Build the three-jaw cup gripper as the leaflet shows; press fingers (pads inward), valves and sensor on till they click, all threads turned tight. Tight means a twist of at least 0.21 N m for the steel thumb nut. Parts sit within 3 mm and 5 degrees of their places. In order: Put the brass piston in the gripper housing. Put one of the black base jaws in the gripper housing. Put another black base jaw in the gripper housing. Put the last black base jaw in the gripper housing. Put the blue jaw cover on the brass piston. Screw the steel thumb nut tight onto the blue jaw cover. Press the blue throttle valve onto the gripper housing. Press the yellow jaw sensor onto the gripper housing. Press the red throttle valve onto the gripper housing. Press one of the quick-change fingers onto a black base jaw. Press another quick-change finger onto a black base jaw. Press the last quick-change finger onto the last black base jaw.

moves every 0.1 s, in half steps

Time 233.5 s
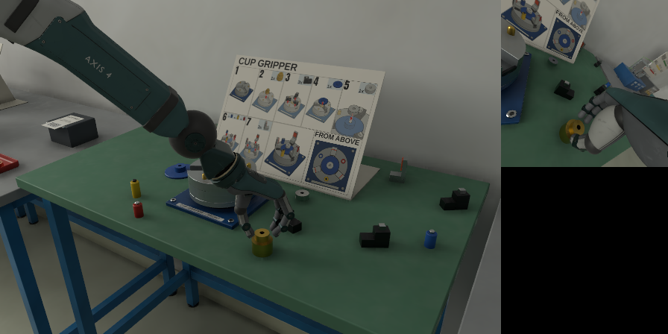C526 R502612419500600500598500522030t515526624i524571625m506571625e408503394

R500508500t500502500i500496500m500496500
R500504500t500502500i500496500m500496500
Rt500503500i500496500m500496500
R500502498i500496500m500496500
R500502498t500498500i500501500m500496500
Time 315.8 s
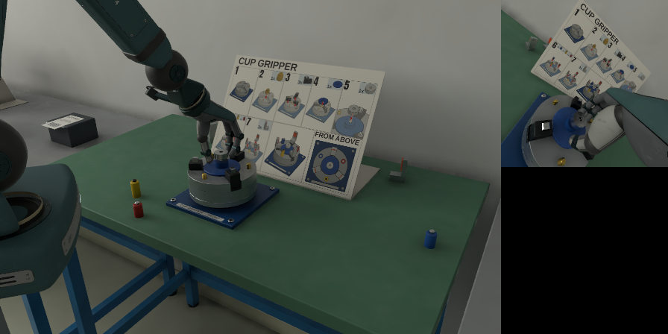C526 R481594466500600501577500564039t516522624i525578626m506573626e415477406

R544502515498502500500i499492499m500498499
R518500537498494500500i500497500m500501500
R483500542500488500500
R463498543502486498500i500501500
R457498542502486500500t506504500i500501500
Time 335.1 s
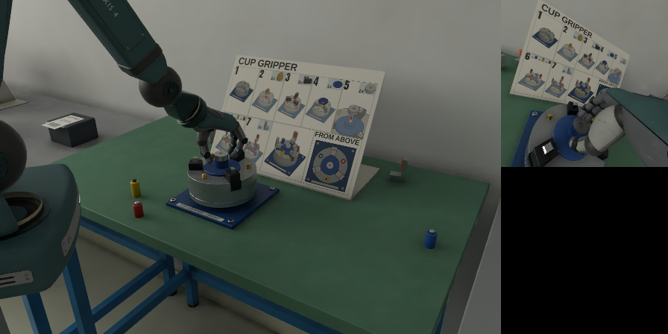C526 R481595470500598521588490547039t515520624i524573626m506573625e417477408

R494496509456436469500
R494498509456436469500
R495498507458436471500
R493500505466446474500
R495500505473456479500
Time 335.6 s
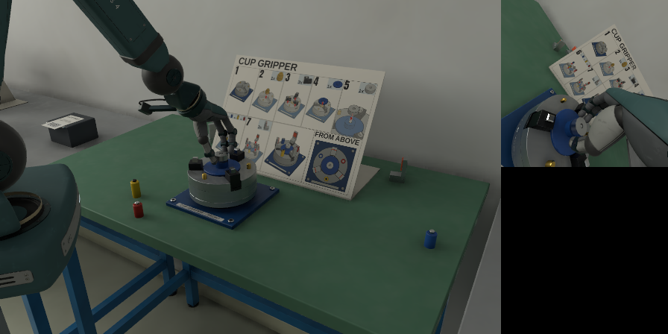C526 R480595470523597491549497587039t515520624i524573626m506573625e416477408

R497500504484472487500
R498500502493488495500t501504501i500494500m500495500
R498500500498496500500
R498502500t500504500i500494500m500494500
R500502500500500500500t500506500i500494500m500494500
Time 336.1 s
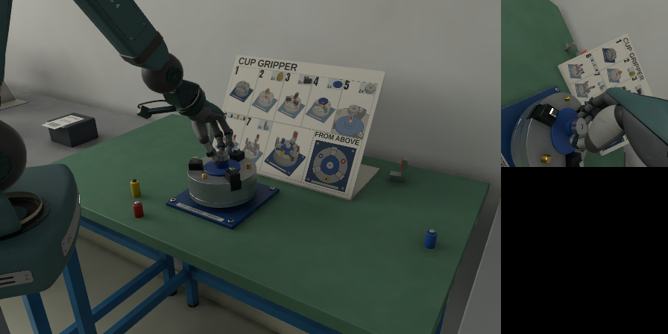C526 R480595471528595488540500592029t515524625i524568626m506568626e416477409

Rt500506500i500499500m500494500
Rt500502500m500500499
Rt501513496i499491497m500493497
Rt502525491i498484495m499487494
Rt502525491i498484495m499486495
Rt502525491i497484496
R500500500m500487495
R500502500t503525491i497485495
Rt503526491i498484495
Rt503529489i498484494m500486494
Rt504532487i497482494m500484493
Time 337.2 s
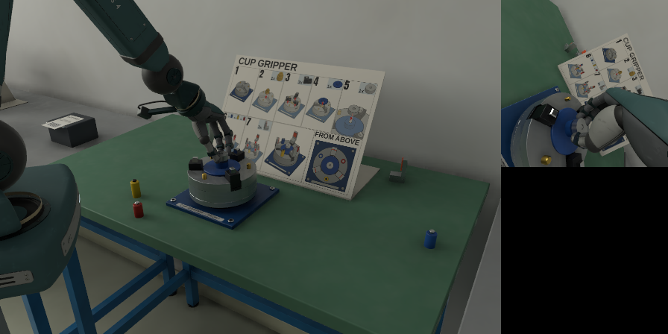C526 R480595471528595488540500592023t515527624i524565626m507565625e416477409

Rt504535485i496481493m499483492
Rt504536485
R500502500502504502500
R502502498503508507500t505535485i497480493
R504500499506516511500
R504500499508524515500
R507500497513532520500
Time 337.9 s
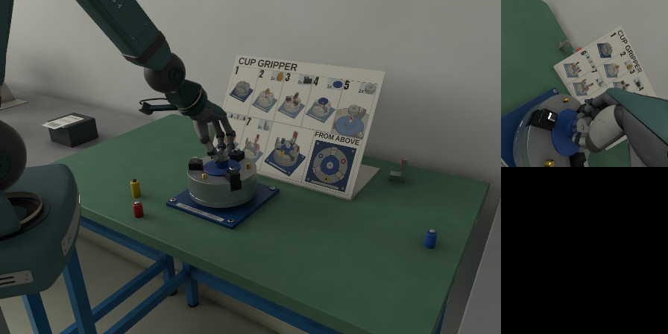C526 R480595471519598489550500587022t512528624i524564625m505565625e417478409

R507500495515536523500
R507500495517540521500
R507500493517540521500t512536485m500482493
R508500491519540519500
R508500491521540518500
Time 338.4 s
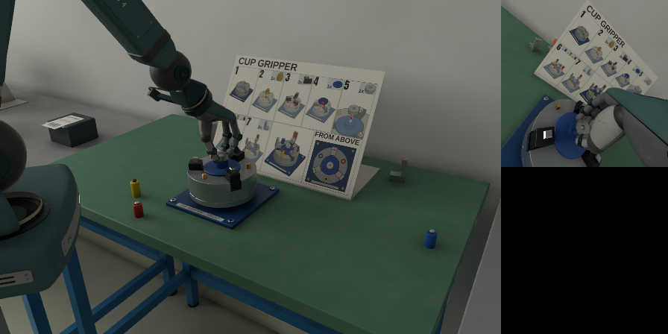C526 R480595471499600502576500565021t506528623i524563625m506566625e418478409

R506502489522540516500t518535485m499480492
R504502488522538514500
R503502492522534512500
R501502492519530509500t521534485i496481492
R501502492515524507500
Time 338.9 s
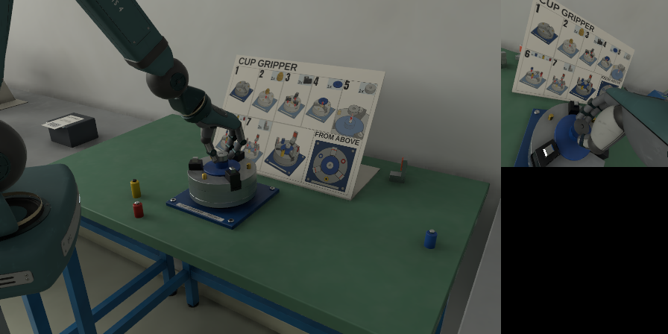C526 R481595471491597523592500538019t503531622i525564626m507566625e417477408

R501502494511518506500t524533485i496480492m499480491
R503502494508510503500
R503502496504506501500t526533485
Rt527533485i494479491m497479490
hold
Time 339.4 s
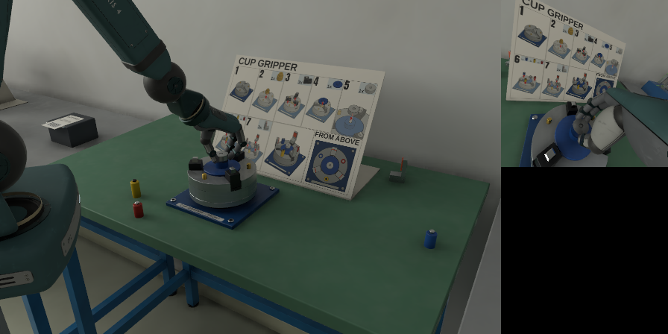C526 R481595470491595529595500531019t503532622i526564626m508566625e417477408

hold
R500500500500500500500
hold
hold
hold
Rt514521493i499486495m499488495
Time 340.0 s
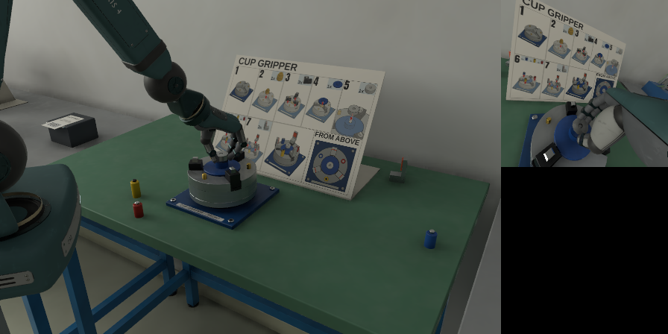C526 R481595470491595528595500532020t504531622i523565626m506565625e417477408

Rt503504499i500498499m500498499
Rt500498500i500502500m500502500
Rt502496500i499504500m500503500
Rt504490501i499507500m500507500
Rt510489502i500508500m500508500
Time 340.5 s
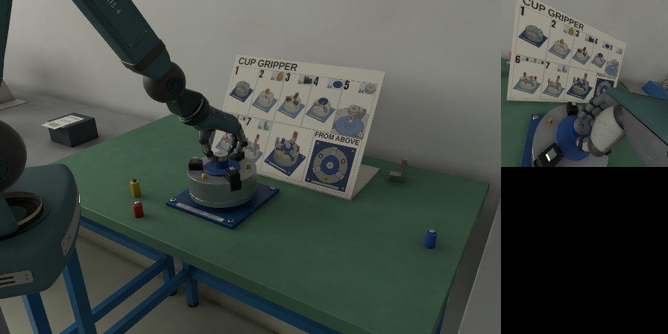C526 R480595471491595529595500531032t505524622i522572626m506572625e417477408

Rt510492502i501504500m500506500
Rt508498502i501500500m500501500
Rm500498500
hold
Rt501501500
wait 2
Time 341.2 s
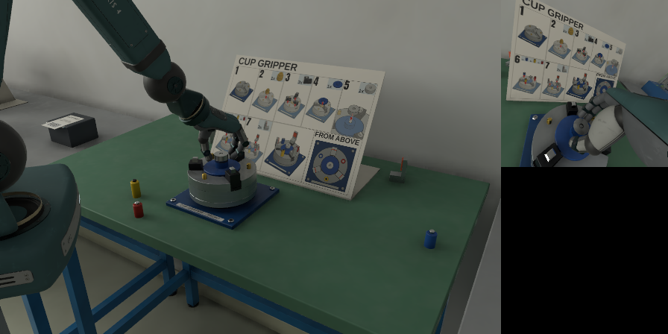C526 R481595470491595529595500531038t515521624i523573626m506574625e417477408

R500486498500502500500
R505474495i500499500
R523472485498504500500t501506499i500496499m500497499
R548480477494506497500t500501500i500498500m500499500
R581494463490508496500t501509499i500495499m500495499
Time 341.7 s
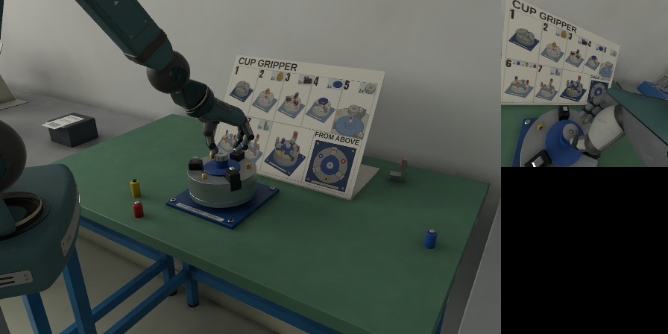C526 R486590468492596528596499529033t515524624i523570625m506572625e416477405

R608506449488512496500t500499500i501500500m500501500
R623514439488512496500i500501500m500499500
R628518436489510494500m500501501
R628522434487508494500
R629522432487508496500
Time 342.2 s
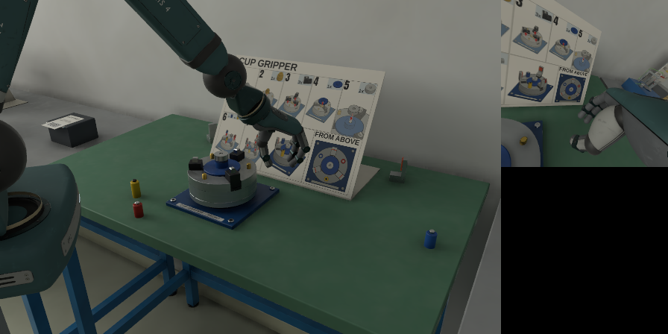C526 R513593455497598519598499520033t515523624i524571625m506571625e432482408

R631522432488506496500
R631524432488506496500
R628524434488504498500
R626524434488502498500
R628524434488502496500
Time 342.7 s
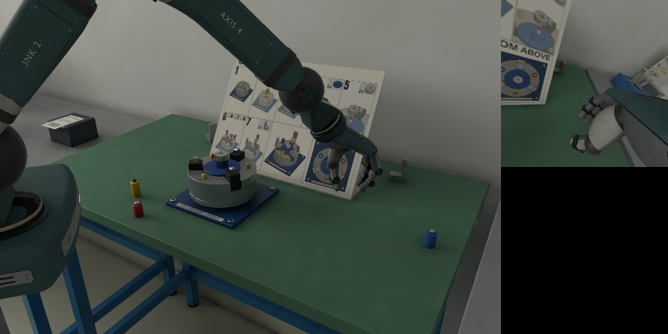C526 R549600437499600507599500516034t515523624i523571625m506571626e454495408

R626526434490504496500
R618524438492504497500
R604520446494502497500
R582516459496502497500
R558512469498502498500
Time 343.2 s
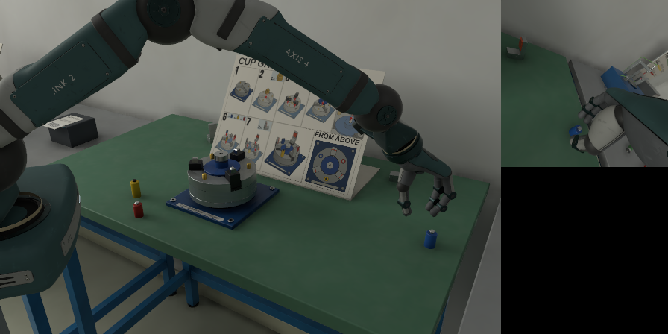C526 R577606423499600501599501513034t515523624i523571625m506571626e471513404

R533506481498502498500
R516502490
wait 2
R500500500500500500500
hold
R500500500
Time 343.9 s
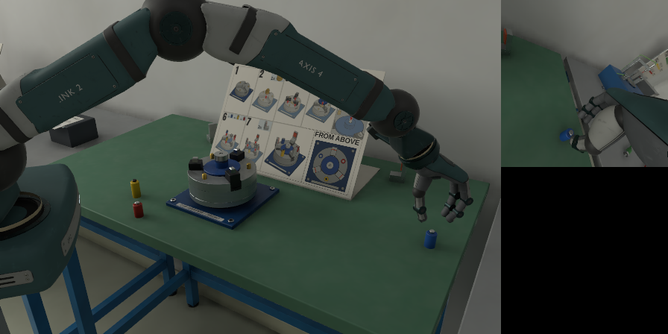C526 R582607421500600500599500512034t515523624i523571625m506571626e474518403

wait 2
R498508498
R496520497t500503501i500497500m500497500
R498534498t500503500i500498500m500498499
R500542498t500503500i500497500m500497500
R500538500t500504499m500497499
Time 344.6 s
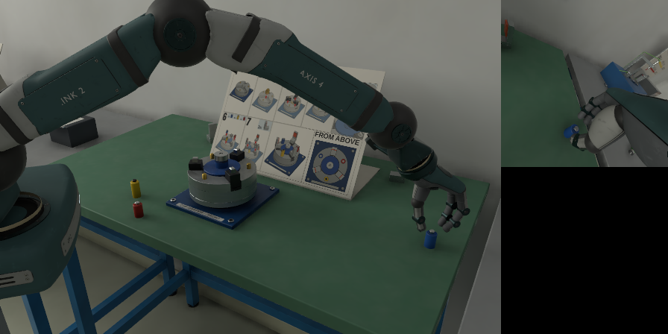C526 R582613420500600500599500512029t515525624i523569625m506569625e476520403

R498528500t500504500i500496500m500496500
R498516500i500495500m500495500
R500508500t500503500i500495500
Rt500503500i500495500m500496500
R500502500t500503500i500495500m500495500
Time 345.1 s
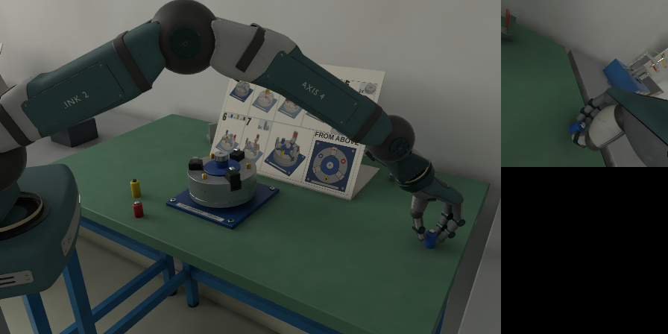C526 R582617420500600500599500512019t515530624i523563625m506563625e477522403

Rt500503500i500495500m500495500
Rt500498500i500499500m500495500
R500502500t500501500i500498500m500500499
Rt500506499i500497499m500499499
Rt501511497i499496498m500498498
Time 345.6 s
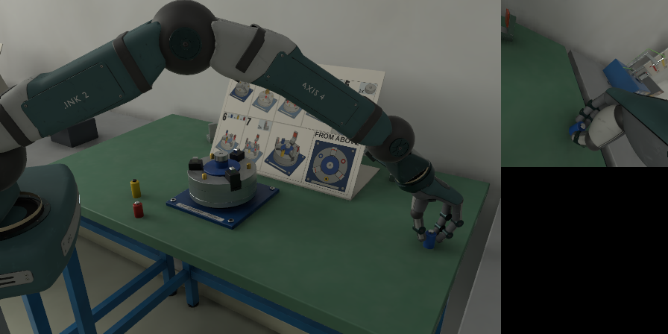C526 R582617420500600500599500512015t515529624i524560626m506559625e477522403

Rt501508498i499497499
R500498500t501508498i499496499m500497499
R500484500i499495499
R495468503
R478450525500496500500m500496499
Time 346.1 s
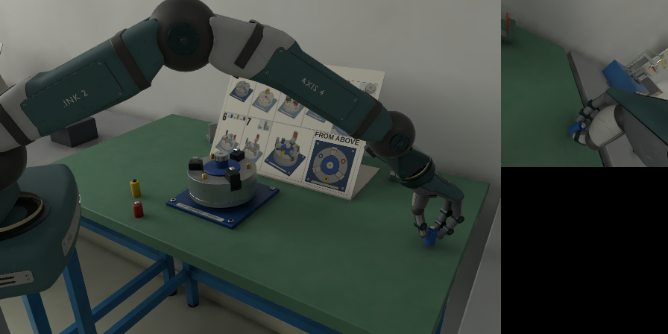C526 R581614420500600500599500512013t515532624i524560626m507559625e476520403

R457442550500490500500
R435442576500486500500t501509498
R420448592500482500500t501510497i499494498
R411456601500480502500t502511497m499496498
R410462605500480502500
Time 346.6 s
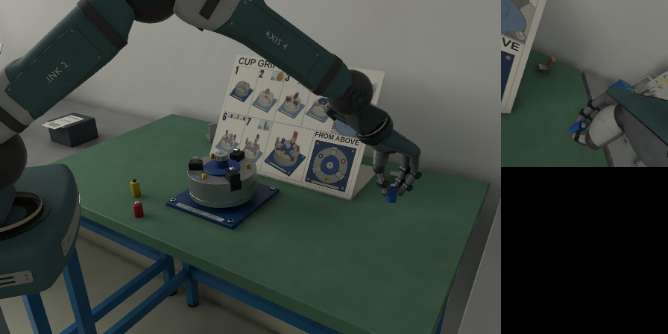C526 R564600440501600500597499525013t515532624i524559626m507559625e463504410

R409466609500478502500
R407468610500478502500
R407470610500476502500
R407470608500476502500
R405472610500476502500
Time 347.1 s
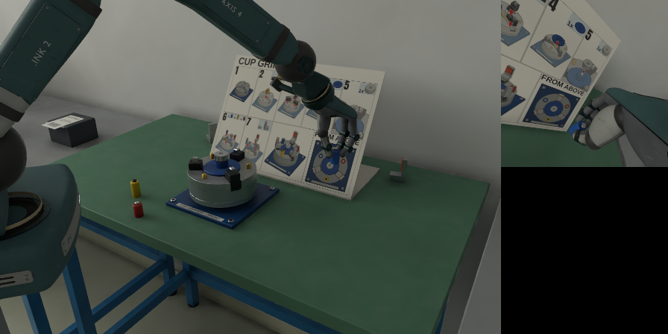C526 R541592467500600499589500545012t515532624i524559626m506559625e449493417

R407472608502476500500
R414476604500476500500
R422478593500480502500
R437484573500484502500
R455486553500488500500
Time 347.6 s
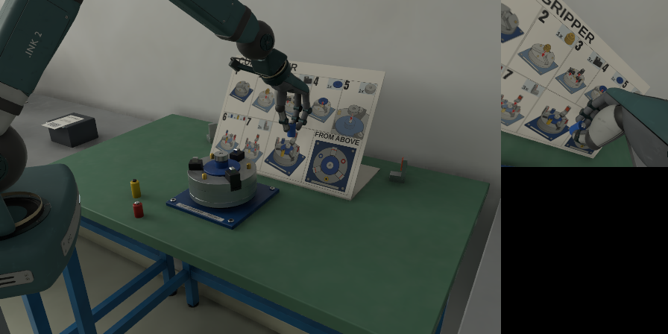C526 R520586490500600499579500561012t515532624i524559626m506559625e439489423

R472492532
R487498516502498500500
R495500507
hold
R500500502500500502500
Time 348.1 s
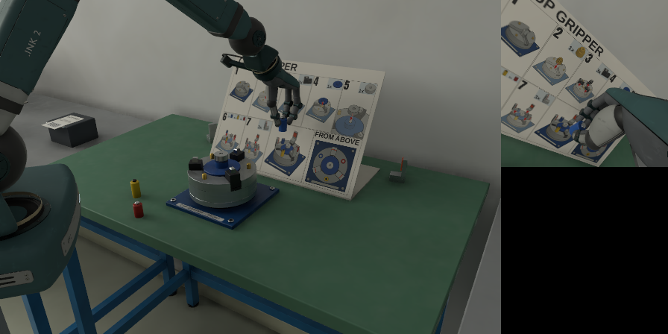C526 R517585494500600500577500564012t515532624i524559626m506559625e437489424

hold
R500500500
hold
hold
B496500500
B486500500
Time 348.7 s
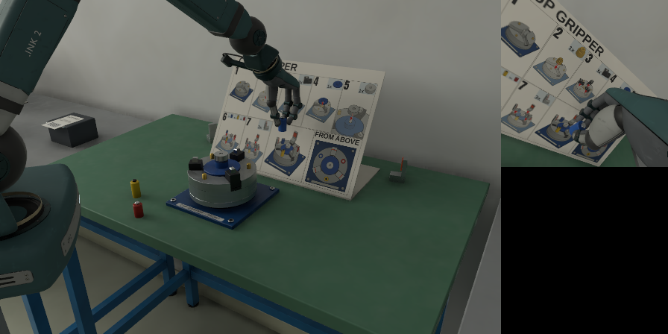C526 R517585495499600500577501564012t515532624i524559626m506559625e437489424

B471500500
B457500500
B447500500
B441500500
B440500500
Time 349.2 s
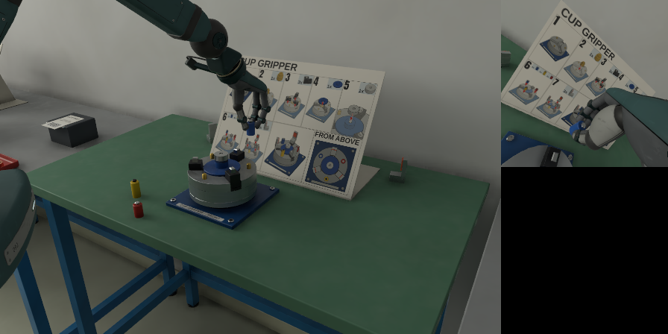C526 R494585489499600500577501564012t515532624i524559626m506559625e415489419

B444500500
B453500500
B465500500
B481500500
hold
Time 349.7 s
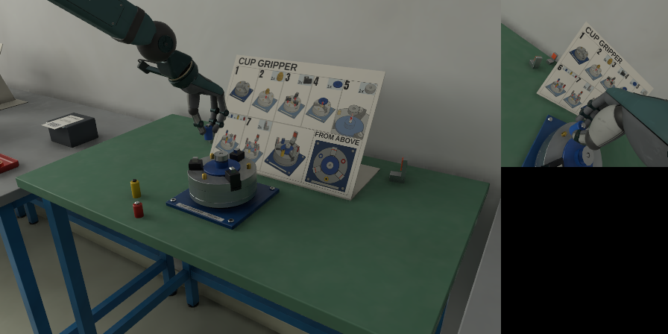C526 R473584484500600500577500564012t515532624i524559626m506559625e394489413

hold
hold
hold
R502512500
R506528501502502500500
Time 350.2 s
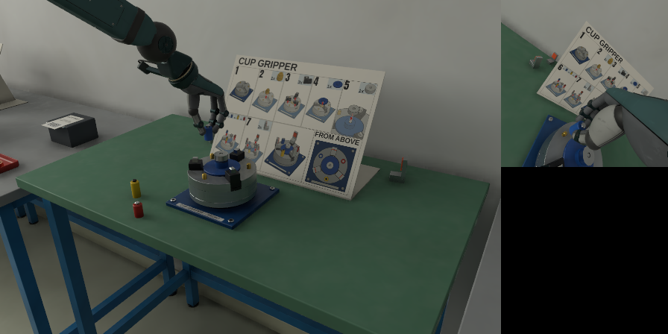C526 R473585484500600500577500564012t515532624i524559626m506559625e395490414

R506536503502504500500
R506532503502504500500
R504522503
R502510500
hold
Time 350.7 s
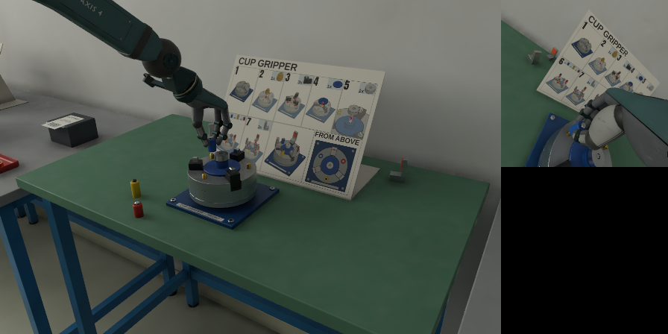C526 R475593485499600501579500562012t515532624i524559626m506559625e397492416

hold
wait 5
R500500502500500500500
Rt501510497i499493497m500497499
hold
hold
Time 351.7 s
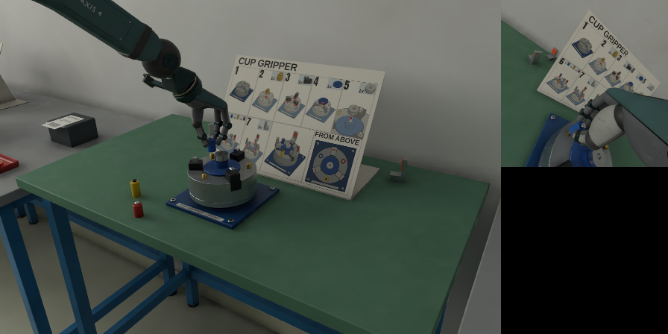C526 R475593485499600501579500562012t515532624i524559625m506559625e397492416

R498500500
R496504499500502502500
R496506499
R498510500
R500510500
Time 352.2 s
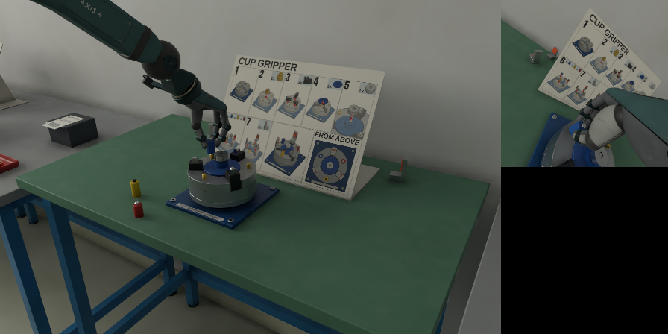C526 R474594485498600501579501561012t515532624i524559625m506559625e398493416

R500510500
R500510498
R500514498
R500500500500500500500
hold
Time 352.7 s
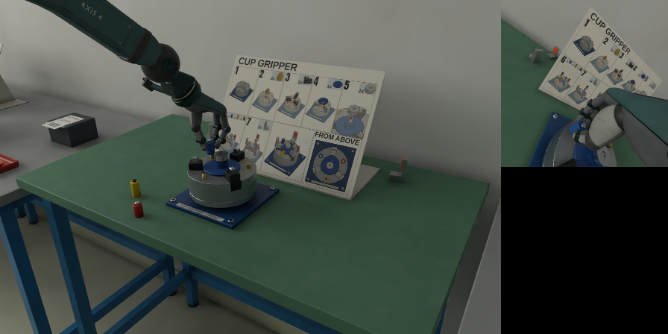C526 R474595485498600501579500561012t515532624i524559625m506559625e398493417

R502500500
hold
hold
hold
R500494500
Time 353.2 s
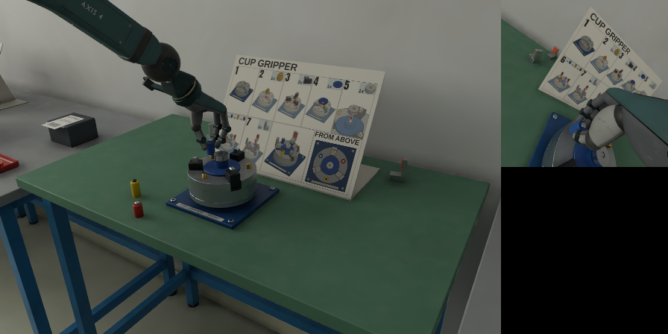C526 R474595485498600501579500561012t515532624i524559625m506559625e398493417

R500490500
R500490500
hold
hold
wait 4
R500500498
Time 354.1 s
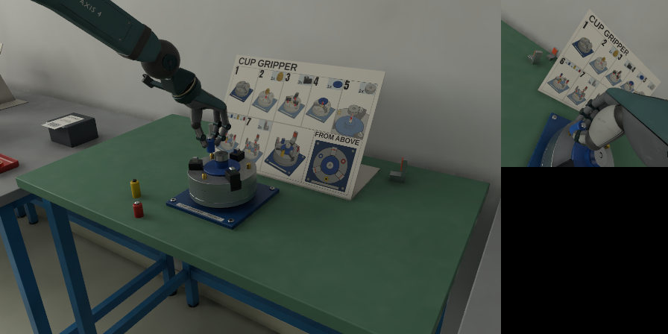C526 R474593485498600501579500561012t515532624i524559625m506559625e397492416

R500502498498498502500
R500504498
R500508498
R500510498
R500510500
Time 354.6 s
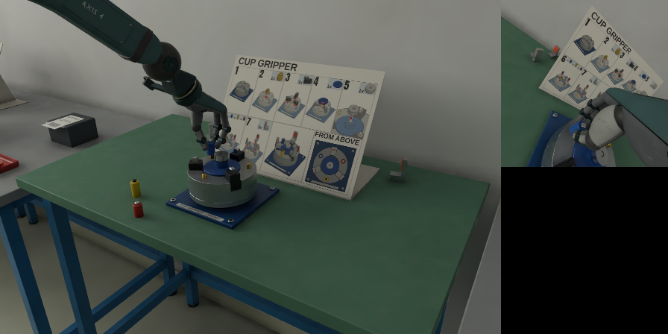C526 R474595484498600500579502562012t515532624i524559625m506559625e398493417

R500510500t503511498i499494499
R500512500
R500510500
hold
Rt502510497i498492497m500496498
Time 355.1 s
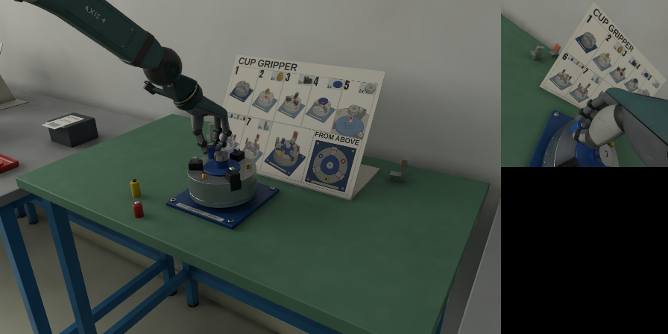C526 R474597484498600500579502562012t516533625i524560626m506559625e399494417

hold
hold
Rt502517494i498489496m500493497
R500504500t504527489i497485494m500488495
R500508500t504529487i497484493m499487494
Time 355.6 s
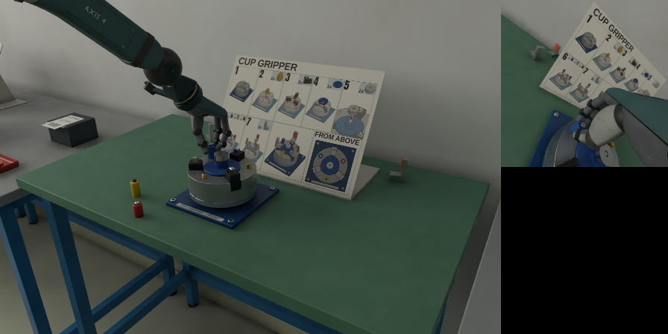C526 R474597484498600500579501562011t515533624i524559625m507559625e399494417

R498514500i496483493m499486494
R498520500
R498524498
R498528498
R498532498t504528488i499484494m499486493
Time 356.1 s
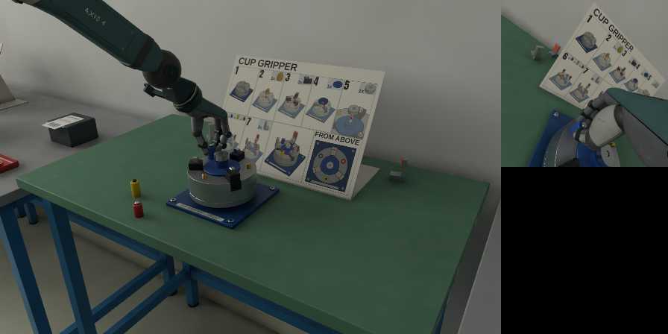C526 R474598484499600501579500562011t515533624i522559625m506558625e399494418

R498532500497500504500
R498528500
R500516500
R500502498
R500494500
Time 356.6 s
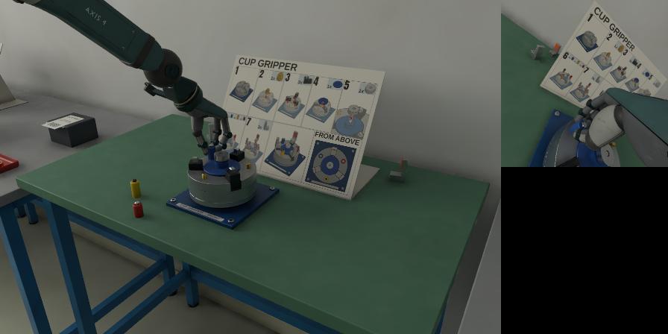C526 R474598484497600500579502562009t515534623i526557625m504558625e399494418

R500490500
R500488500
hold
R500490500
hold
Rt503521492i496489496m501489495
R500492500t501507498i499496499m501496498
R500494500t500499500i500501500m500501500
Rt500497500i501503500m499503500
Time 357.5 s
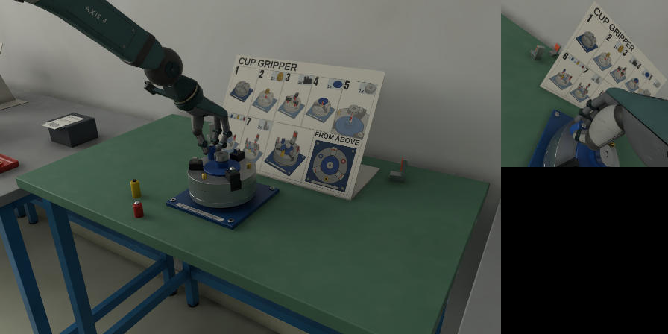C526 R474597484497600500579502562011t514532624i525558626m505559625e399494417

R498496498t500496500i500505500m499505500
Rt501489500i501514500m500513500
Rt501491500i499511500m501510500
Rt501494500i498508500m502507500
R500502500t500499500i498502500
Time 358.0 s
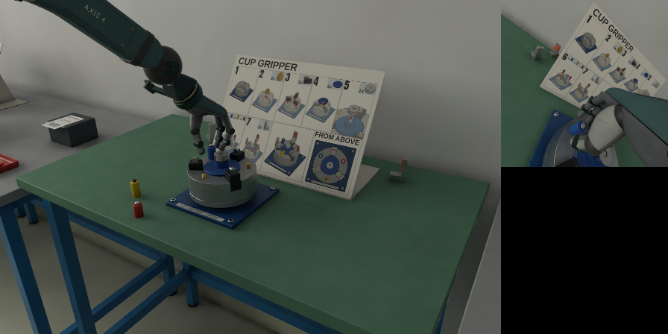C526 R474597484497600500579502562034t515522624i526571626m505571625e399494417

R500494500m501500500
R500480500
R490466498t500501500i500499500
R474460496500496500500
R445472491500492498500
